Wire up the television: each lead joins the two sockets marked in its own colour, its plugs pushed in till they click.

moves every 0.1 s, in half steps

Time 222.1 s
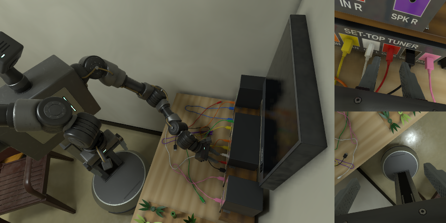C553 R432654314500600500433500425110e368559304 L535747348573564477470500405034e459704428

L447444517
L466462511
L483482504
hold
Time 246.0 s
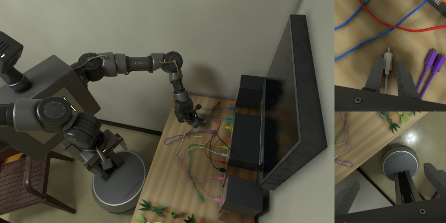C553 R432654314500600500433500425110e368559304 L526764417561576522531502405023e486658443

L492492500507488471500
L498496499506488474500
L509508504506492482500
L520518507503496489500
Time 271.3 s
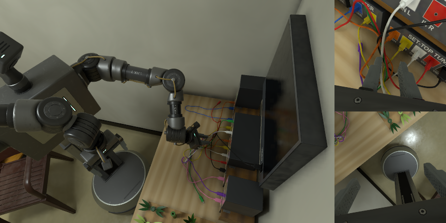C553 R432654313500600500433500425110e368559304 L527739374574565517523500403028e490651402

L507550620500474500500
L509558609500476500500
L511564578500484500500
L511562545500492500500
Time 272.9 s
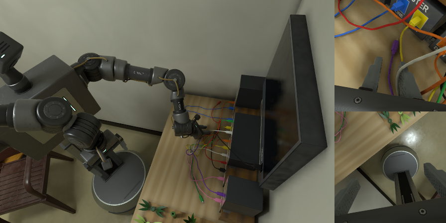C553 R432654313500600500433500425110e368559304 L530756397571564529539500408028e489660413

hold
L486488503
L471476507
L459464508
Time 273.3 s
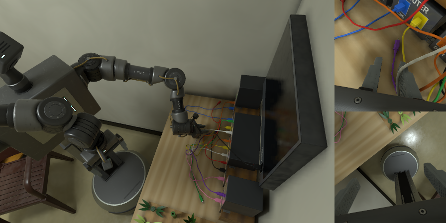C553 R433654313500600500433500425110e368559304 L527753398571564529539500408028e489659414

L455462509e504488499
L457464509e505476478
L463470509e506464459
L477482506e503472462
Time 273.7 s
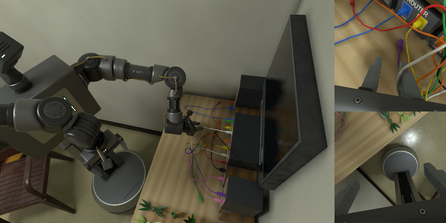C553 R433654313500600500433500425110e368559304 L520746399571564529538499408029e490655412

hold
hold
L497498505
hold
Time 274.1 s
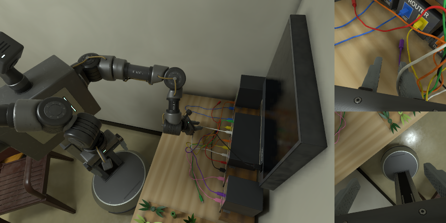C553 R433654313500600500433500425110e368559304 L519746399571564529539500408029e490653409

hold
L496500501
L493498496500504502500
L484492485500512502500
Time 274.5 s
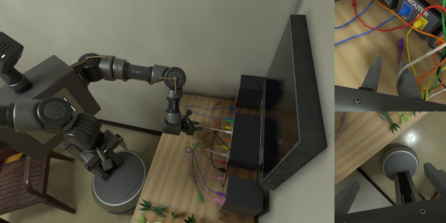C553 R433654313500600500433500425110e368559304 L519745398571565529537500407029e490653409

L477484473501520504500
L467478461499530504500e501478487
L461476452499534504500e506470482
L458474449500538506500e503470487
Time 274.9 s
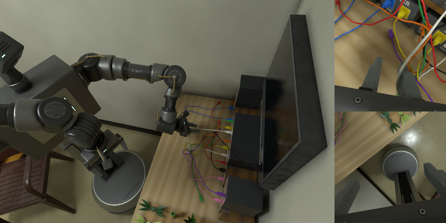C553 R433654314500600500433500425110e368559304 L513742391573567515519501402028e491649408

L458474447500538506500e504472493
L460472446498538507500
L465474451499534504500
L471480460499528504500
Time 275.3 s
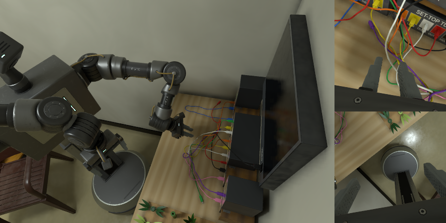C553 R432654314500600500433500425110e368559304 L506737382572570498497500400028e491644407

L478486470499522504500
L487492483
hold
hold
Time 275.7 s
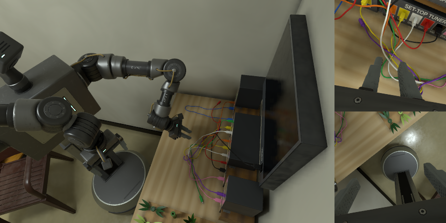C553 R432654314500600500433500425110e368559304 L503735378570571491488500401028e492642409

hold
hold
L510504522500494498496
L522508546501486498500
L536514571501478496500
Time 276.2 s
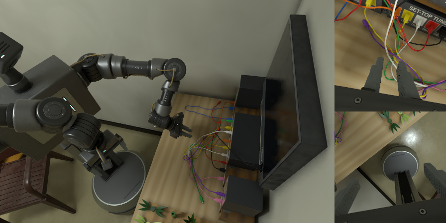C553 R432654313500600500433500425110e368559304 L504736380571570493490500400024e492643412

L550520582500472494500
L560532582499468494500e495524571
L567538570500468494500e492540576
L570546557500470494500e488550569
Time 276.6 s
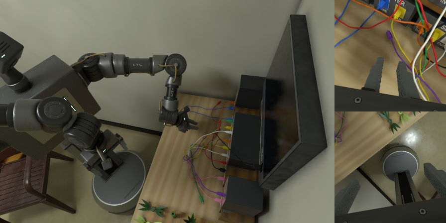C553 R432654314500600500433500425110e368559304 L516742397573568509512500401024e491647424

L571548544502474493500e489542532
L568548526500480494500e491534506
L562546509501484496500e495532495
L551542498500490498500e494530491
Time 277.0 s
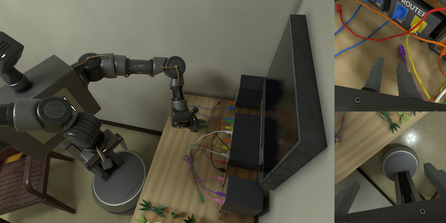C553 R433654314500600500433500425110e368559304 L530751403574564521527501404024e490655428

L538532495500494500500
L521518495
L507508496
hold
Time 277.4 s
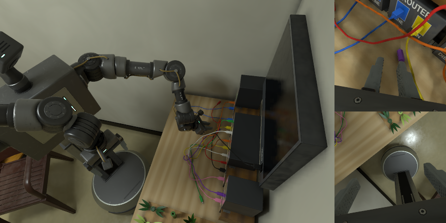C553 R433654314500600500433500425110e368559304 L535756403573564523530501405024e489658426

hold
hold
hold
hold
Le495514528
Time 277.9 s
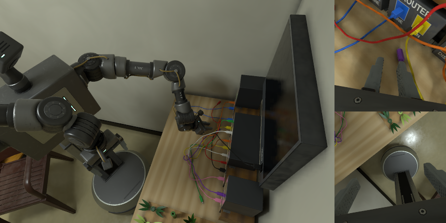C553 R433654313500600500433500425110e368559304 L535756402573564523530501404024e489658426

L498500499e485532549
Le478544559
Le475542558
L500498502e475540556
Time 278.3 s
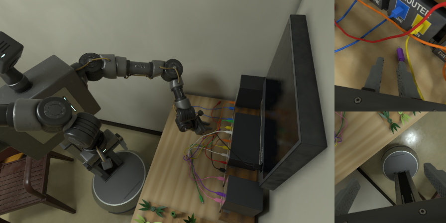C553 R433654314500600500433500425110e368559304 L535756402573565523530501405024e485665435

Le471540550
Le470540547
Le469538543
Le468538539
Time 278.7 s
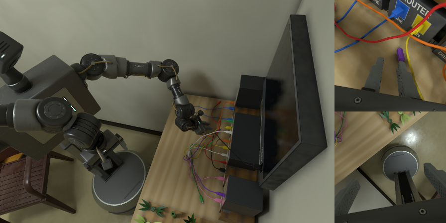C553 R432654313500600500433500425110e368559304 L535756402573565523530501405024e480673445

Le469536534
Le469536533
Le468536529
Le467534525
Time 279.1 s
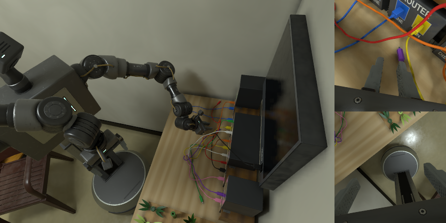C553 R433654314500600500433500425110e368560304 L535756403573565523530501405024e473681451

Le466534521
Le466534519
L500500500500500498500e468534514
Le469532510
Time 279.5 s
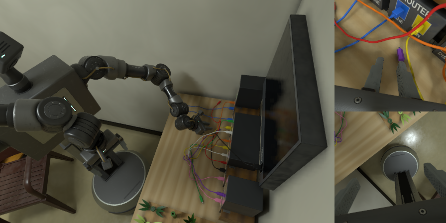C553 R432654314500600500433500425110e368559304 L535756402573565523530500405024e467688454

Le470532503
L500498500e469532500
Le468536496
Le474532494
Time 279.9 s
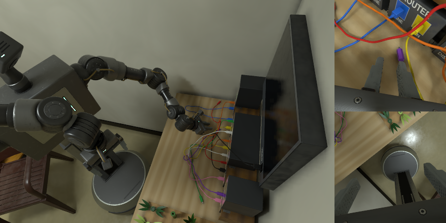C553 R432654313500600500433500425110e368559304 L535756402573565523530500405024e460695454

hold
hold
hold
L506504507500508500512
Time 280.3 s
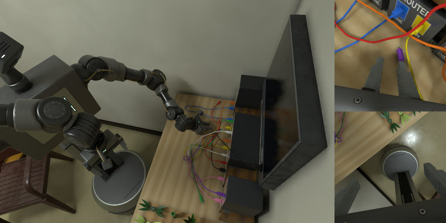C553 R433654313500600500433500425110e368560304 L535756402573564523530500404024e458697454

L514508515500516500500
L526518520500520500500
L535524518500518500500
L540530504500512500500
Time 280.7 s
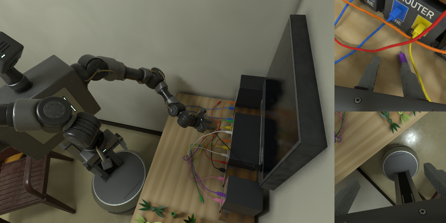C553 R432654314500600500433500425110e368560304 L539759406575564515519500402036e457697457

L538528486
L529520466
L519512460
L517514471
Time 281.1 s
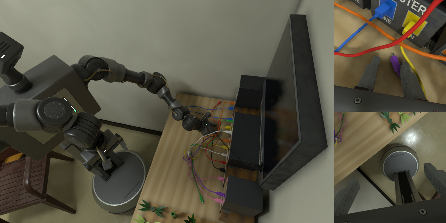C553 R433654313500600500433500425110e368560304 L546763400575564513517500401036e459699450

L517520487
L514516499
hold
hold
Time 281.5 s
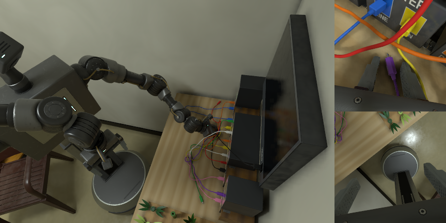C553 R433654314500600500433500425110e368560304 L548766400575564513517500401036e459700446

hold
hold
hold
hold
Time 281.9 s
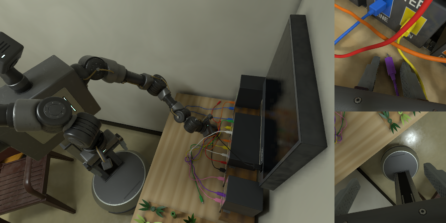C553 R432654314500600500433500425110e368560304 L548766400575564513517500401036e459700446

L500500500500500500464
hold
hold
hold
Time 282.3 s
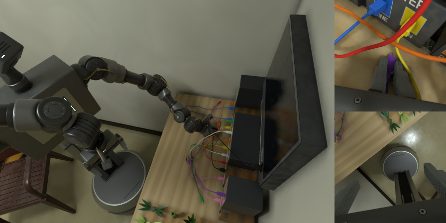C553 R432654313500600500433500425110e368560304 L548766400575564513517500401012e459700446

hold
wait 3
L479486497
L453468495
L432446492500504500500e485486555
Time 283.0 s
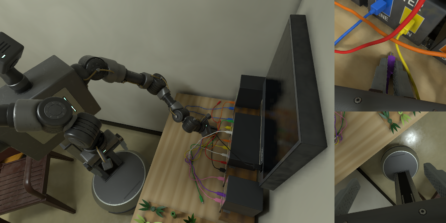C553 R433654313500600500433500425110e368560304 L544764399575564513517500401011e459699449

L424428492500506500500
L419414491500510500500
L420406487500512500500
L430404474500518500500
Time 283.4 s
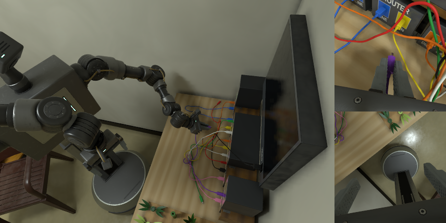C553 R432654314500600500433500425110e368559304 L529748397576564508511500401011e458693461

L441404455500522500500
L454404433500528500500
L463410417500530500500
L474426403500530500500
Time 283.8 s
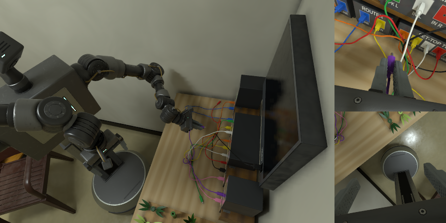C553 R432654314500600500433500425110e368559304 L519730386576565495493500400011e455694463

L484442388500530500500
L498464377500528498500
L514480375500526498500
L545494390500518498500e515524397
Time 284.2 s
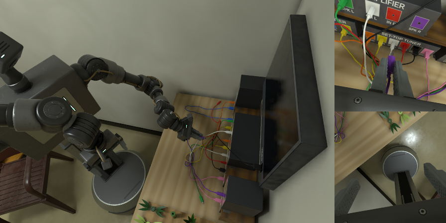C553 R432654313500600500433500425110e368559304 L518722364575564481475501403011e454705446

L569506406498512500500e511520396
L586516431e527496417
L591522451500502500500e536482437
L577530468e528484454
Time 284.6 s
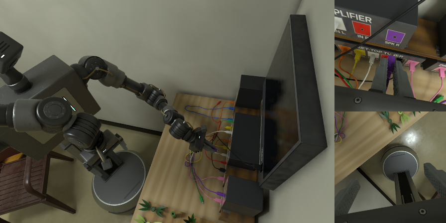C553 R432654313500600500433500425110e368559304 L533724348573564477470500405011e458706428

L559528481
L533520492
hold
hold
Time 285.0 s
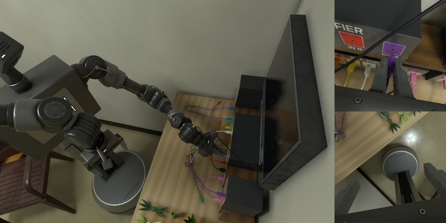C553 R433654313500600500433500425110e368559304 L541728346573565477470500405011e460704424

hold
hold
L508500498
L513498495
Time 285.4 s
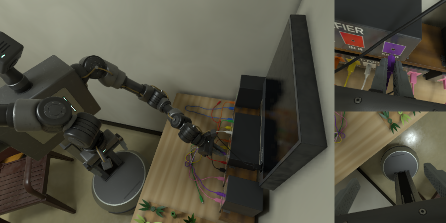C553 R432654313500600500433500425110e368559304 L541728346573564477470500405011e461704423

L517498494
L515498494
L512500497
hold
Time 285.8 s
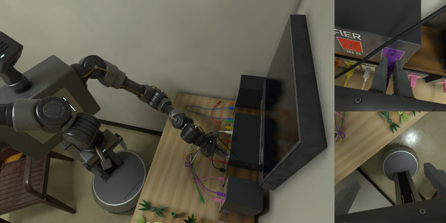C553 R432654314500600500433500425110e368559304 L543728345573565477470500405011e462703421

hold
hold
L516500496
L523500494
